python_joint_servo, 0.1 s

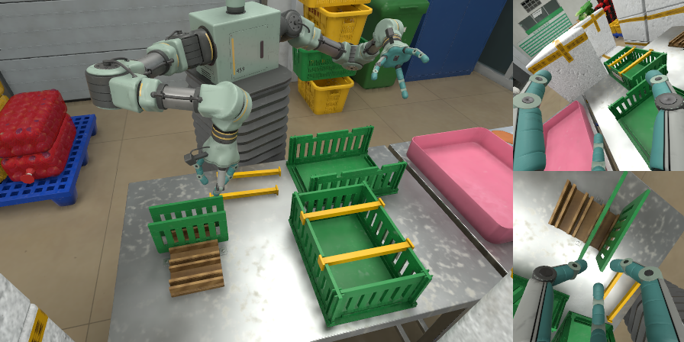R joints 105 55 -104 104 -129 123 28, 457 -365 219, -10 -20 -97, -92 40 1, 40, tips 0 -28 147, 24 14 147, -24 14 147. L joints 26 58 3 122 -114 68 -113, 521 284 358, 73 -62 -29, -64 -77 2, 142, tips 0 82 147, 71 -41 147, -71 -41 147. Torso joints 386. Base. Camera 986 -613 776, -60 44 -67, 59 81 -1
right.servo_j([1.834, 0.967, -1.813, 1.815, -2.245, 2.143, 0.494])
right.gripper.move(0.040)
right.move_thumb(0.000, -0.028, 0.147)
right.move_index(0.024, 0.014, 0.147)
right.move_middle(-0.024, 0.014, 0.147)
left.servo_j([0.451, 1.005, 0.053, 2.132, -1.991, 1.189, -1.969])
left.gripper.move(0.142)
left.move_thumb(0.000, 0.082, 0.147)
left.move_index(0.071, -0.041, 0.147)
left.move_middle(-0.071, -0.041, 0.147)
torso.move(0.386)
base.move(0.000, 0.000, 0.000)

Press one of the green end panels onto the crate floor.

right.servo_j([1.843, 1.016, -1.906, 1.734, -2.318, 2.120, 0.368])
right.move_thumb(0.000, -0.028, 0.146)
right.move_index(0.024, 0.014, 0.146)
right.move_middle(-0.025, 0.014, 0.147)
